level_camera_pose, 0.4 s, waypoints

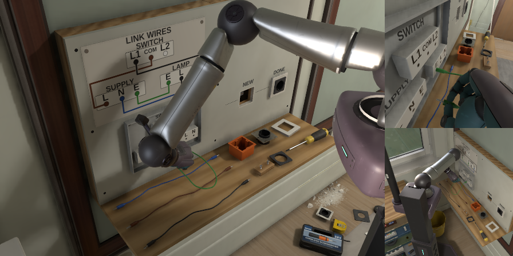R -66 685 803, -30 86 41, 80 0 60, 0, tips 17 36 106, 19 55 108, 7 45 62, -10 43 56, -22 42 51. Base. Camera 802, 0 57 82, 100 0 0
R484671451470586541580500560000t500500500i500500500m500500500r500500500l500500500 B500500500

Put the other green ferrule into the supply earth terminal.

R480672456472587540582500558000t500506497i501493496m500499501
